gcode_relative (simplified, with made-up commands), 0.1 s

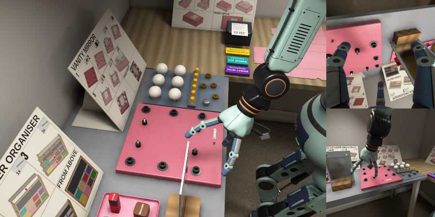R 358 226 139, 45 24 -86, 46 76 46, 142, tips 0 -82 147, 71 41 147, -71 41 146. Base. Camera 407 822 841, 12 -72 -68, -99 -17 1

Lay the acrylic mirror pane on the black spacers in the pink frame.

G91 G1 X-5.6 Y14.7 Z4.5 A0.2 B-4.4 C0.6 S142.1
